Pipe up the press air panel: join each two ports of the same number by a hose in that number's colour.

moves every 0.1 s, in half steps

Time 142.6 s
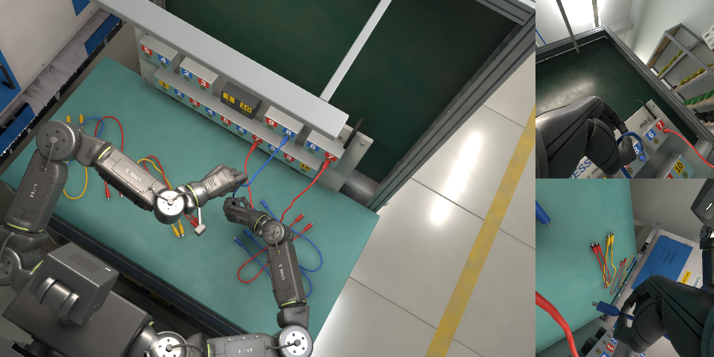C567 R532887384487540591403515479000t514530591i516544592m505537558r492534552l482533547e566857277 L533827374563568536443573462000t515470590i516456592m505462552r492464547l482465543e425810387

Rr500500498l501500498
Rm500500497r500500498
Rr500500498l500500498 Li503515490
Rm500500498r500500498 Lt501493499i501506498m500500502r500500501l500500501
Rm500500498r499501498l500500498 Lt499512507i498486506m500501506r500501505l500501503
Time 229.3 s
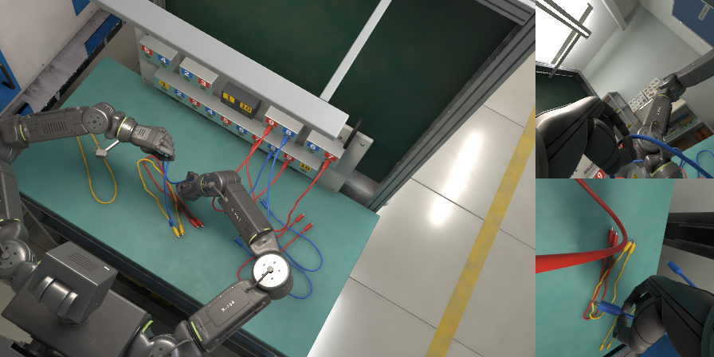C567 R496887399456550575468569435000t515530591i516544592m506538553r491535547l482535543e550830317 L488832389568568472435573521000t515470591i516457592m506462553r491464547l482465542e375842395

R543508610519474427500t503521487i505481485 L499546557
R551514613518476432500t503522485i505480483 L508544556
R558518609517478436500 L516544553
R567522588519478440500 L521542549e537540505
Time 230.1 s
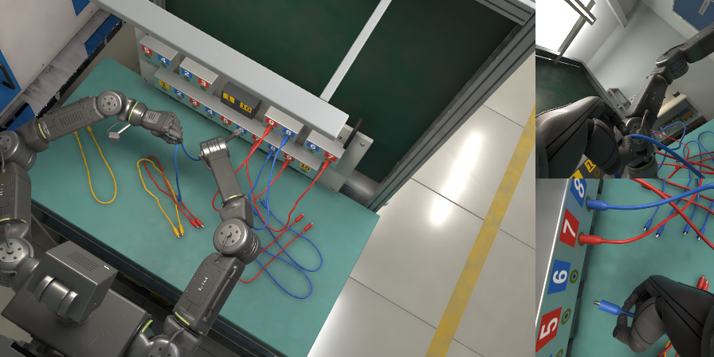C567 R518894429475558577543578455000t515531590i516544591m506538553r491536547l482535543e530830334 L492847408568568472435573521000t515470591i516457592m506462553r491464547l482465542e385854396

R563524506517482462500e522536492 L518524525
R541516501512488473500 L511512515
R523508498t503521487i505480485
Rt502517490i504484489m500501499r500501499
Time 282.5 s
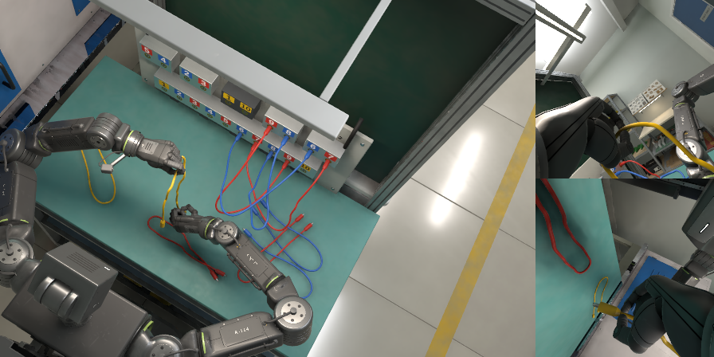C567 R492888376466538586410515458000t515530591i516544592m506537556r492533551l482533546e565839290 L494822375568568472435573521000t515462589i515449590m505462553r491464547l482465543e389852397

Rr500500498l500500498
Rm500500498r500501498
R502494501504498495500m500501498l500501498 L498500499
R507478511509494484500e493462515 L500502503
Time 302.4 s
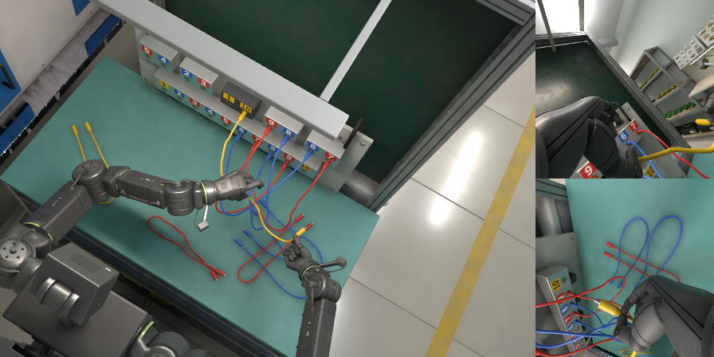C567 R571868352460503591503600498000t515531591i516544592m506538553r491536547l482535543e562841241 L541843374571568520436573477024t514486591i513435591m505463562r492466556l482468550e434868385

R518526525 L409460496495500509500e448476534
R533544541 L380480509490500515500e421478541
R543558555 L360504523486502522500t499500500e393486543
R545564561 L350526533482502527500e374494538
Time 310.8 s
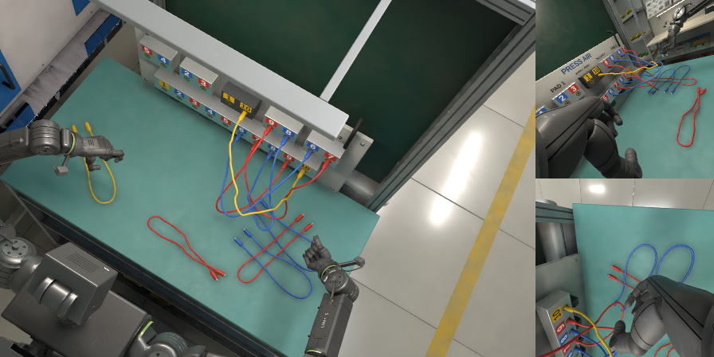C567 R587877351461509591510599495014t514521591i514558591m505537563r492534556l482533550e565838250 L445861394520597485408514463024t513486591i513435591m505463562r492466556l482468550e347850377

R478436364494498492500
R480442378494498492500
R483452402495498493500
R489468433
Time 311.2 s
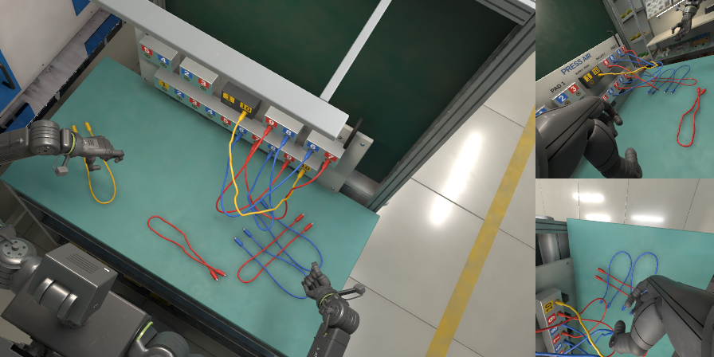C567 R584868331461513591515599492014t514521591i514558591m505537563r492534556l482533550e557846231 L445860394520597485408514463024t513486591i513435591m505463562r492466556l482468550e347850377

hold
R498492487
R498496496500500500500
hold
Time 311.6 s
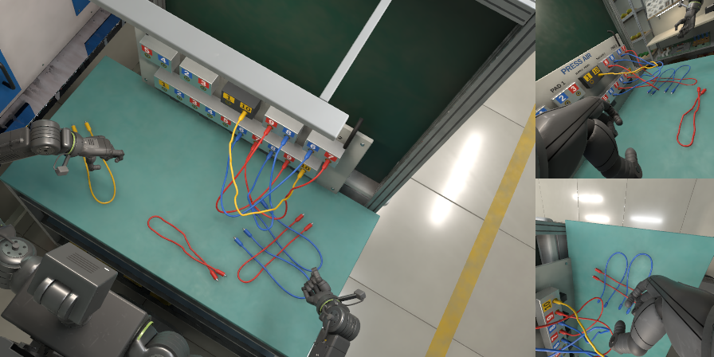C567 R583867328461514591515599491014t514521591i514558591m505537563r492534556l482533550e555848228 L445861394520597485408514463024t513486591i513435591m505463562r492466556l482468550e347850378

hold
R498498499
hold
R497496503502500501500
R495488506505502504500
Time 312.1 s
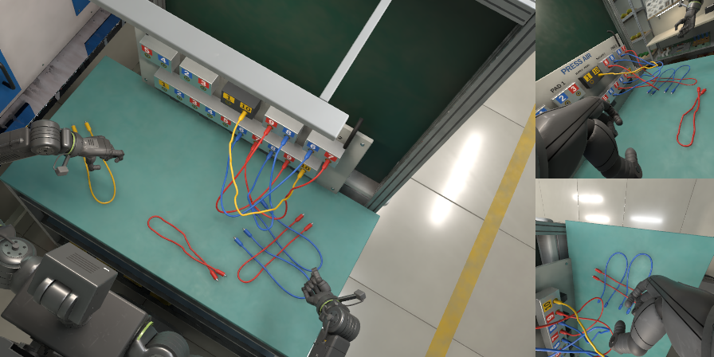C567 R583867328461514591514599492014t514521591i514558591m505537563r492534556l482533550e555848228 L445861394520597485408514463024t513486591i513435591m505463562r492466556l482468550e347850378

R491478511511504509500
R489468517515506513500e501490498
R485458521520508520500e501484498
R485448527523510525500e503480500
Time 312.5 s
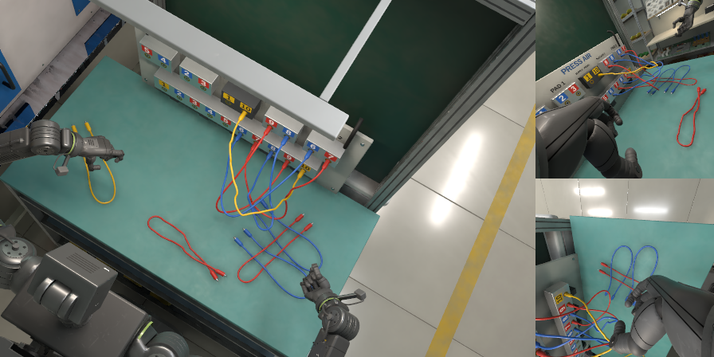C567 R582862331463504593508600499014t514521591i514558591m505537563r492534556l482533550e555846228 L445861394520597485408514463024t513486591i513435591m505463562r492466556l482468550e347850378

R484438531527512530500e503484500
R484430534530516536500e503480503 Le503502503
R486424538532518543500e504482501
R489418538534520550500e503478505 Le499500502
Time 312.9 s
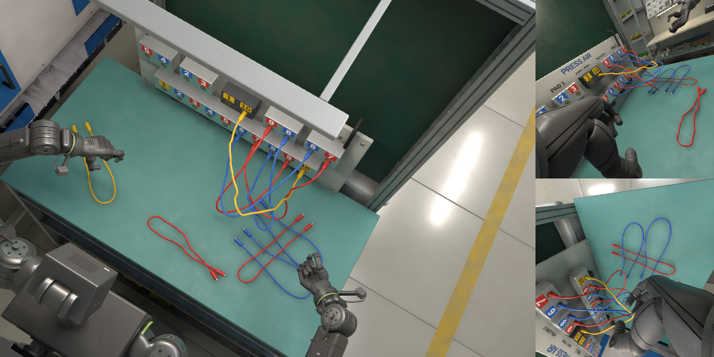C567 R580850337473482595488598515014t514521591i514558591m505537563r492534556l482533550e555843228 L445861394520597485408514463024t513486591i513435591m505463562r492466556l482468550e347850378

R495414540535522555500e504480511
R501416540534524562500e507478511 Le497496500
R508420541531526568500e507480514 Le499496502
R515430538529528574500e507484516
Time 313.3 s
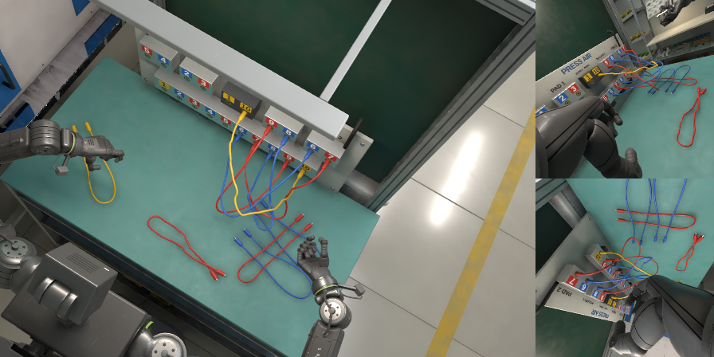C567 R581835345497458591459583537014t514521591i514558591m505537563r492534556l482533550e556839230 L445861394520597485408514463024t513486591i513435591m505463562r492466556l482468550e347849377

R524440536525530582500e509486518 Le500506503
R533454533523532587500e509490521
R537476531518532594500e510490519 Le500504503
R541498529513532597500e512494520 Le500500503
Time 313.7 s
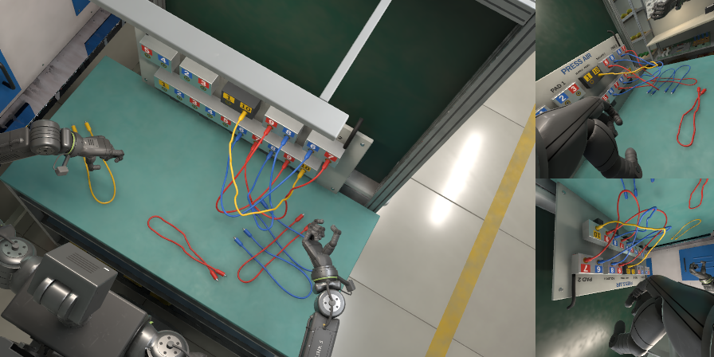C567 R587826351536454581434549557014t514521591i514558591m505537563r492534556l482533550e558837233 L445861394520597486408514463024t513486591i513435591m505463562r492466556l482468550e347849377

R542522525504532600500e509500521
R539542519499532604500e510504519 Le499500502
R530562514492530606500e509508518 Le499500502
R518582510488528605500
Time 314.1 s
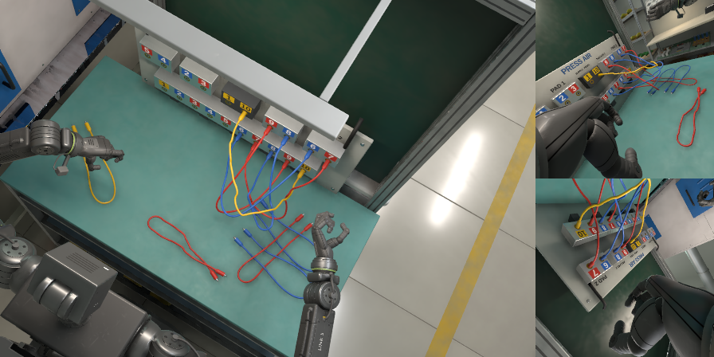C567 R595833354570487571429505571014t514521591i514558591m505537563r492534556l482533550e560837236 L445861394520597485408514463024t513486591i513435591m505463562r492466556l482468550e347849377

R507596504483526604500
R498604493478526604500
R493612481471528603500
R491616464464530605500e503518505
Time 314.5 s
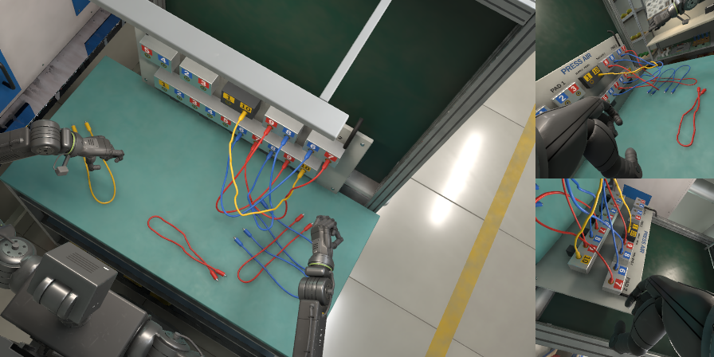C567 R597852354572540557449475582014t514521591i514558591m505537563r492534556l482533550e561840238 L445861394520597485408514463024t513486591i513435591m505463562r492466556l482468550e347849377

R491616443458530606500
R487608426455526603500
R477588415454520598500e492448491
R467566412461512590500
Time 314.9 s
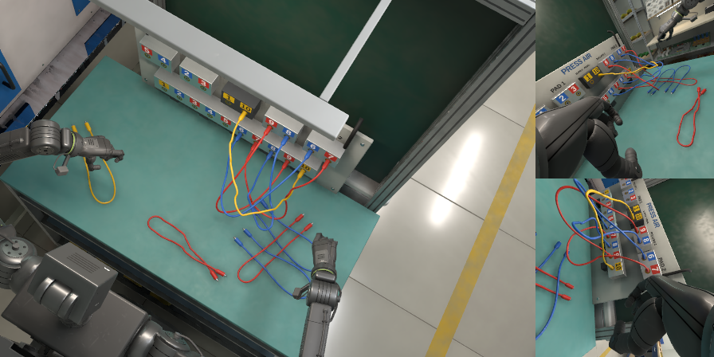C567 R594873342539587531480476595014t514521591i514558591m505537563r492534556l482533550e560837236 L445861394520597485408514463024t513486591i513435591m505463562r492466556l482468550e347850378

R459540416467502579500e488442490
R455520423475496570500
R459506431483492561500
R462496442487492549500
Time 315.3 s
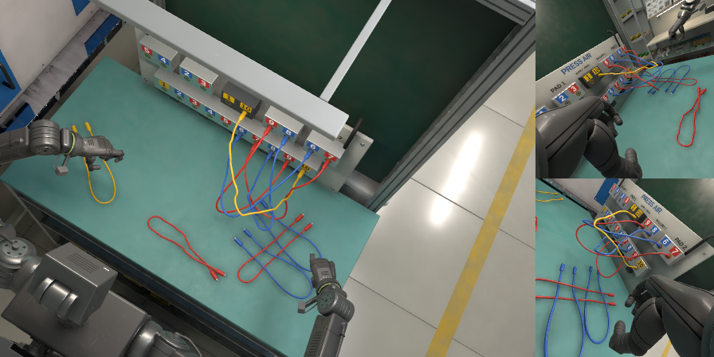C567 R585879328497599514488485598014t514521591i514558591m505537563r492534556l482533550e558829234 L445861394520597485408514463024t513486591i513435591m505463562r492466556l482468550e347850378

R471492454493492536500
R479492466497492526500
R487494478
R493496489499498507500
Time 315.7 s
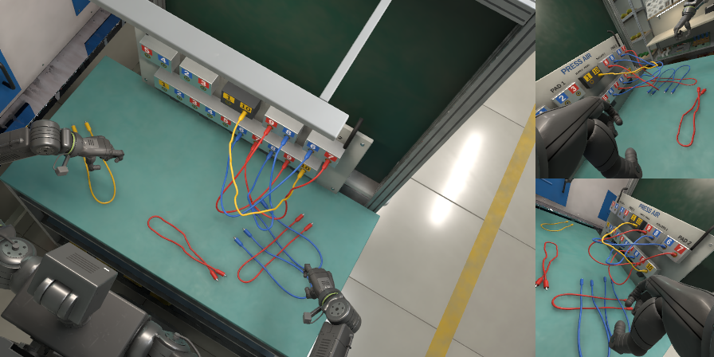C567 R581878322479597511487486598014t514521591i514558591m505537563r492534556l482533550e557827233 L445861394520597485408514463024t513486591i513435591m505463562r492466556l482468550e347850378

hold
hold
hold
L499498502501500498500
L505494512505496494500
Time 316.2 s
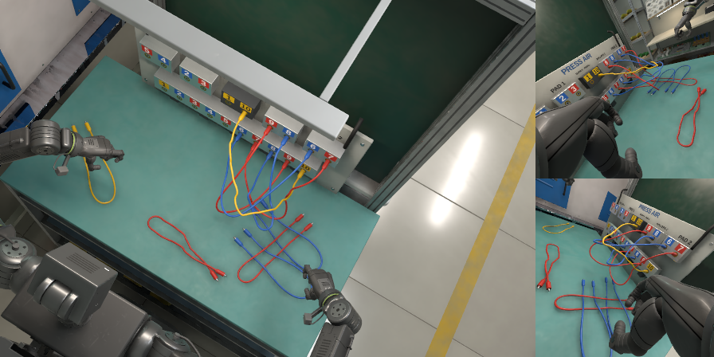C567 R581878321478597511487486598014t514521591i514558591m505537563r492534556l482533550e557827233 L445860395521597486408514463024t513486591i513435591m505463562r492466556l482468550e347850378

L515488529514490486500
L527476549526486475500
L534460568540482465500
L540442580551482454500
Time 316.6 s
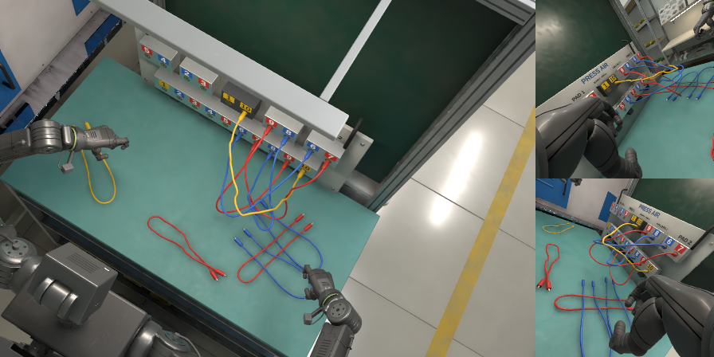C567 R581878321478597511487486598014t514521591i514558591m505537563r492534556l482533550e557827233 L451856404535593503415534460024t513486591i513435591m505463562r492466556l482468550e347851378

L540422583562484448500e500508500
L538404573573490441500e497508497
L534388552584500437500e501508498
L530382520594512438500e501512498
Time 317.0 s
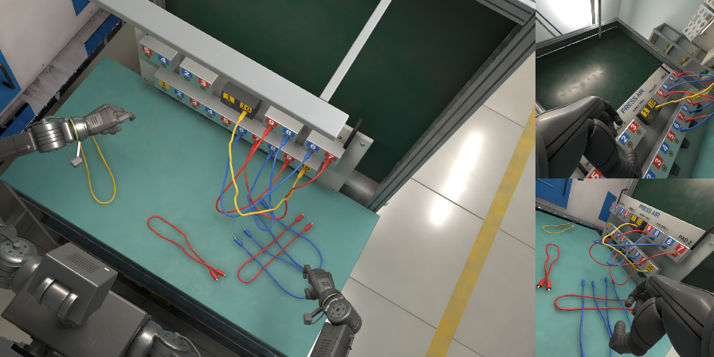C567 R581878321478597511487486598014t514521591i514558591m505537563r492534556l482533550e557827233 L458839417563567540435573479024t513486591i513435591m505463562r492466556l482468550e348852378

L524388481599526445500e500516497
L521410441604540457500
L518446408605554471500e501520498
L514490384604562488500e507522501
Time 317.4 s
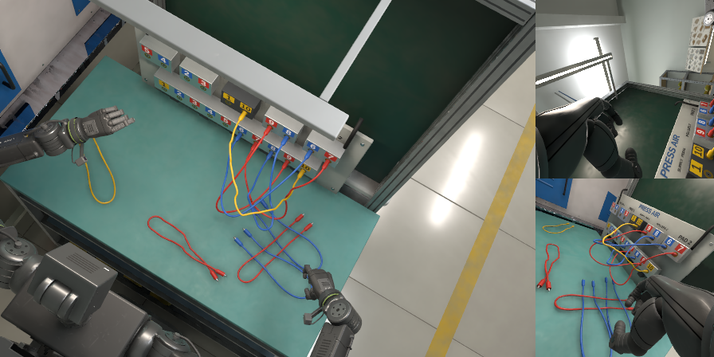C567 R581878321478597511487486598014t514521591i514558591m505537563r492534556l482533550e557827233 L463823408585519549458581541024t513486591i513435591m505463562r492466556l482468550e348854378

L509538374599566507500e503516500
L500582379592566525500e501516498
L490614397584562537500e503514500
L478632421574556546500e503514500
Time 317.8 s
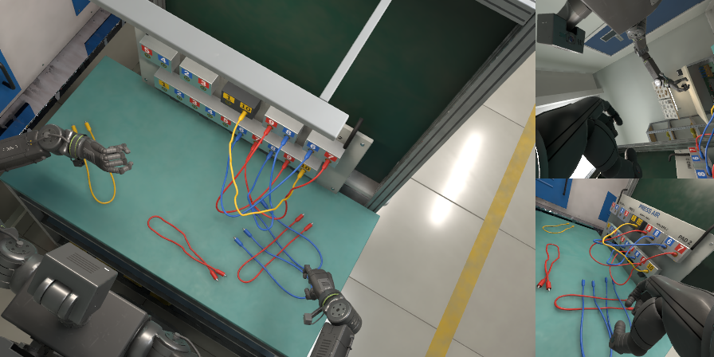C567 R581878321478597511487486598014t514521591i514558591m505537563r492534556l482533550e557827233 L463836388597512522475541588024t513486591i513435591m505463562r492466556l482468550e348857377

L470636443562546550500e501512498
L464626465551536551500e503510500
L464606480539528546500e506508502
L468580491529518537500e504506501
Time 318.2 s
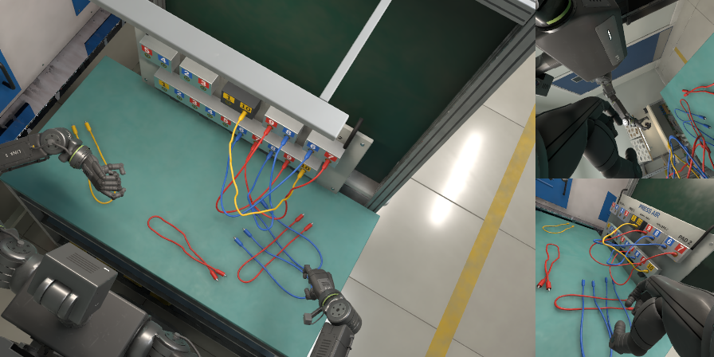C567 R581878321478597511487486598014t514521591i514558591m505537563r492534556l482533550e557827233 L458857381594533509488507599024t513486591i513435591m505463562r492466556l482468550e348859377

L477550496519512524500
L487526500510506513500
hold
hold
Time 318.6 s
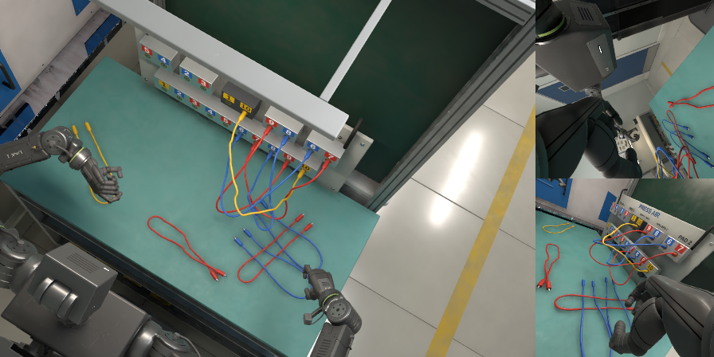C567 R581878321478597511487486598014t514521591i514558591m505537563r492534556l482533550e557827233 L456862381591540508492500600024t513486591i513435591m505463562r492466556l482468550e348859377

hold
R506510500499512502500
R513522500497528503500
R524540502495550503500
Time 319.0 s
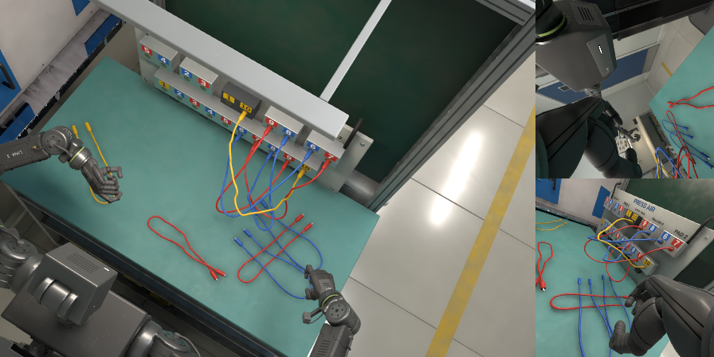C567 R582880322478597512496487599014t514521591i514558591m505537563r492534556l482533550e556827233 L456862381591541507492500600024t513486591i513435591m505463562r492466556l482468550e349859377

R531552503495566503500
R537558502493576502500
R537562502493580502500e499440536
R537562502492580504500e503418568
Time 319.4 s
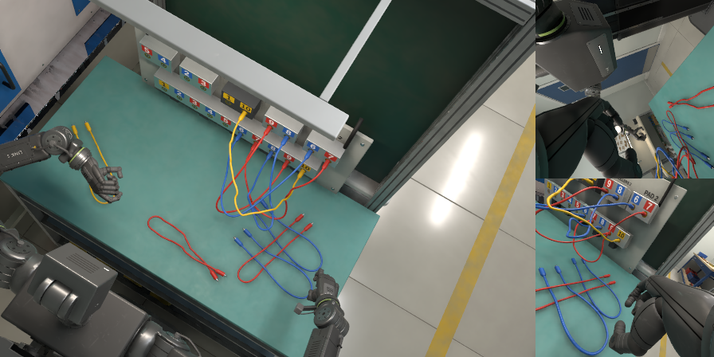C567 R589891322482597516539492592014t514521591i514558591m505537563r492534556l482533550e556820234 L456862381591541508492500600024t513486591i513435591m505463562r492466556l482468550e349859377

R536564504495580503500e507400613
R533566507495578503500
R528574508493578502500
R520584507493578502500e497452725
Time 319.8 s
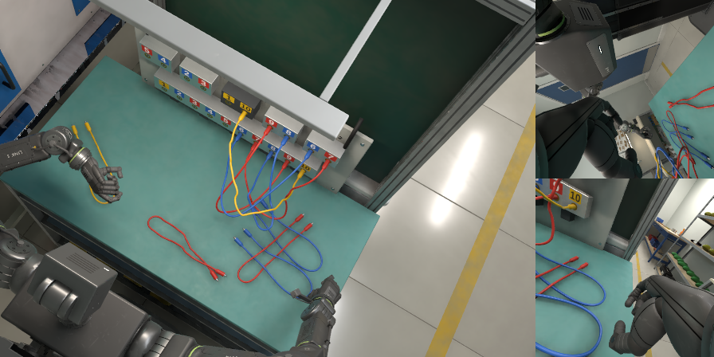C567 R595903323487597520577497564014t514521591i514558591m505537563r492534556l482533550e557804256 L456862381591541508492500600024t513486591i513435591m505463562r492466556l482468550e349859377

R512590505493576502500e490490719
R504582501496564502500e489520681
R503566497497548503500e490532633
R501540496499528502500e493526580
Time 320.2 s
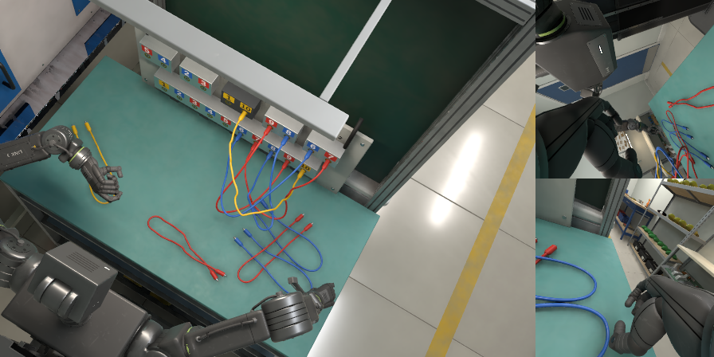C567 R597916324492598521594500533014t514521591i514558591m505537563r492534556l482533550e556805288 L456862382591541508492500600024t513486591i513435591m505463562r492466556l482468550e348859377

R501518496e495514540
hold
hold
hold
hold
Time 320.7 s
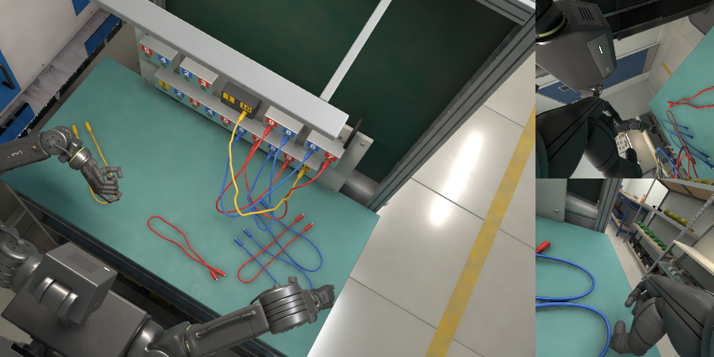C567 R597918323493598521595500530014t514521591i514558591m505537563r492534556l482533550e555806292 L456862381591541507492500600024t513486591i513435591m505463562r492466556l482468550e348859377

hold
R499480502504500498500
R500460503510500498500
R502436501518498497500
R503424497521498497500
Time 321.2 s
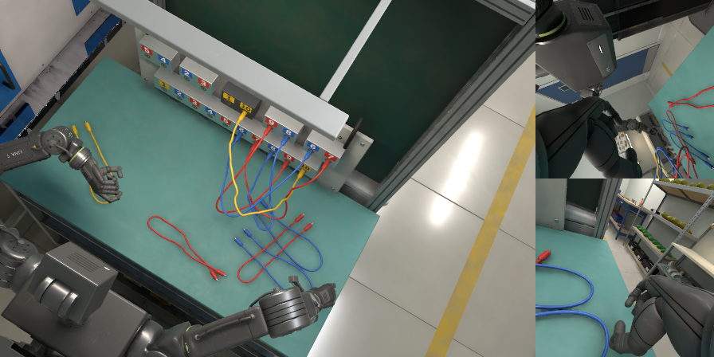C567 R597912324494597525595498530014t514521591i514558591m505537563r492534556l482533550e554803288 L456862382591541507492500600024t513486591i513435591m505463562r492466556l482468550e348859377

R498424496523498498500
R497436497520498498500
R496460499514498499500
L498500499
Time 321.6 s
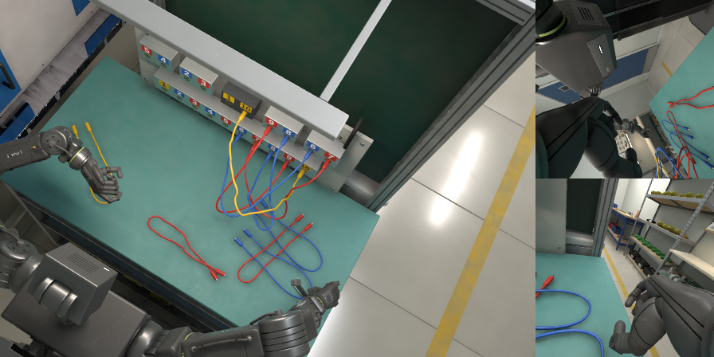C567 R597901324495593536595493531014t514521591i514558591m505537563r492534556l482533550e553797276 L456862381591541507492500600024t513486591i513435591m505463562r492466556l482468550e348859377

R498494499
hold
R498498499
hold
R493502502500498503500
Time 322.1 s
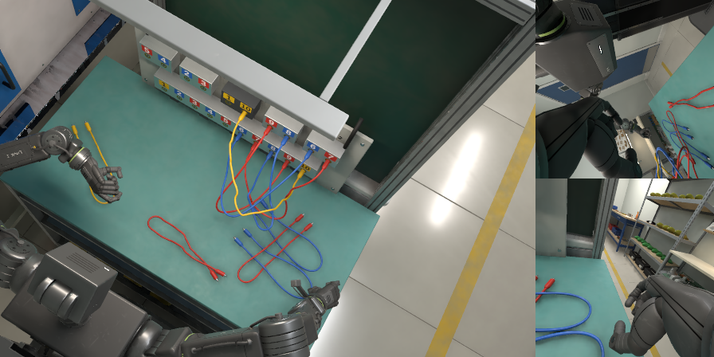C567 R597900324495593537595492531014t514521591i514558591m505537563r492534556l482533550e553797275 L456862381591541507492500600024t513486591i513435591m505463562r492466556l482468550e348859377

R478510508502492510500
R455520517503484521500e515520473
R431530523504476532500e522530456
R412534527502468541500e528544442
